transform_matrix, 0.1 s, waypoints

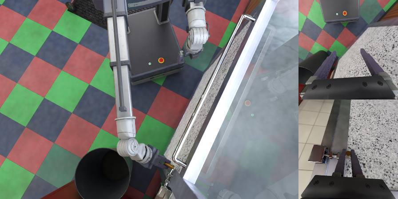R 904 -193 946, 50 50 -71, -71 70 0, 15. L 458 70 876, 0 0 -100, 0 100 0, 80. Camera 777 -230 1851, -18 5 -98, 30 95 0
right matrix: -0.496 -0.712 0.497 0.904 -0.502 0.702 0.505 -0.193 -0.709 0.001 -0.706 0.946; gripper: 0.015
left matrix: -1.000 0.000 -0.002 0.458 0.000 1.000 0.000 0.070 0.002 0.000 -1.000 0.876; gripper: 0.080

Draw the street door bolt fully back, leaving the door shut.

right matrix: -0.494 -0.715 0.495 0.888 -0.506 0.699 0.505 -0.176 -0.707 -0.001 -0.707 0.946; gripper: 0.000
left matrix: -1.000 0.000 -0.001 0.458 0.000 1.000 0.000 0.070 0.001 0.000 -1.000 0.875
